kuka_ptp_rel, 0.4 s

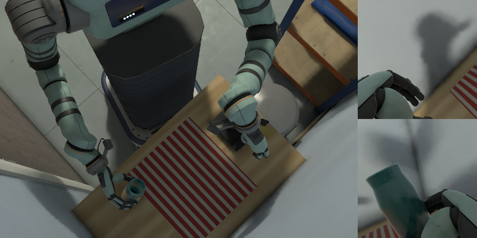R joints -14 10 2 113 47 -32 45, 433 -244 108, 58 67 -46, 80 -58 15, 43, tips 11 12 104, 17 66 105, 3 68 105. L joints 37 14 -32 106 51 -134 104, 479 91 182, 0 1 -100, -97 -26 0, 28, tips 12 -19 104, 18 -59 105, 4 -60 105. Torso joints 374. Base. Camera 533 -165 1335, -18 10 -98, 48 88 0

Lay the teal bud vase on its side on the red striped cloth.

R: PTP_REL {A1 4.25, A2 2.55, A3 -6.54, A4 1.73, A5 -14.03, A6 -8.25, A7 6.35}
R: GRIP(27.7)
R: SET_thumb({thumb_x 1.5, thumb_y 0.5, thumb_z 0.4})
L: PTP_REL {A1 0.02, A2 -0.08, A3 0.10, A4 0.09, A5 0.08, A6 -0.24, A7 0.05}
L: GRIP(28.0)
